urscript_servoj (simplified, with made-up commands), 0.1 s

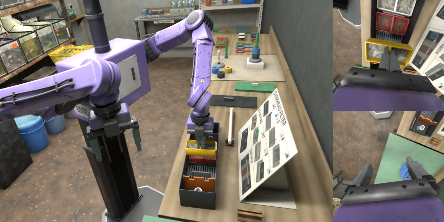R joints 155 71 46 119 74 121 -139, 400 -311 379, 0 0 -100, 64 76 0, 94. L joints 119 11 47 100 -44 -62 17, 458 32 157, 0 0 -100, 92 38 0, 5. Torso joints 835. Base. Camera 813 -616 791, -52 67 -53, 82 56 -10
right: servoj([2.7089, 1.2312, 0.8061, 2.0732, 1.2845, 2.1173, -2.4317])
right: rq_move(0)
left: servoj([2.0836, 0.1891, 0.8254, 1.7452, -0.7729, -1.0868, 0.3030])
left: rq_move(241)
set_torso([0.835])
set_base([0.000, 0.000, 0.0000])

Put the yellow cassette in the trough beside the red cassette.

right: servoj([2.7102, 1.2325, 0.8059, 2.0747, 1.2838, 2.1184, -2.4316])
left: servoj([2.0459, 0.1635, 0.7979, 1.7296, -0.8124, -1.0425, 0.3025])
left: rq_move(254)
set_base([0.000, 0.000, 0.0006])
